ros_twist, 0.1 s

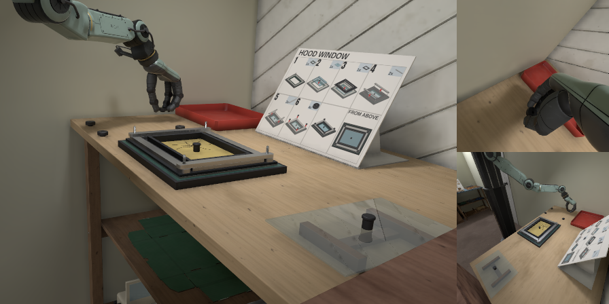R 699 454 52, 0 0 -100, 95 32 0, 21, tips 20 35 148, 28 74 150, 5 76 150, -16 70 145. Base. Camera 216 -880 283, 47 84 -26, 88 -48 5

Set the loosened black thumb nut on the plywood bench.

twist: {linear: {x: 0.003, y: 0.003, z: -0.085}, angular: {x: 0.00, y: 0.00, z: 0.00}}
gripper: {position: 0.006}
thumb: {thumb_x: 0.000, thumb_y: 0.000, thumb_z: 0.000}
index: {index_x: 0.000, index_y: 0.000, index_z: 0.000}
middle: {middle_x: 0.000, middle_y: 0.000, middle_z: 0.000}
ring: {ring_x: 0.000, ring_y: 0.000, ring_z: 0.000}
cmd_vel: {linear: {x: 0.000, y: 0.000}, angular: {z: 0.00}}
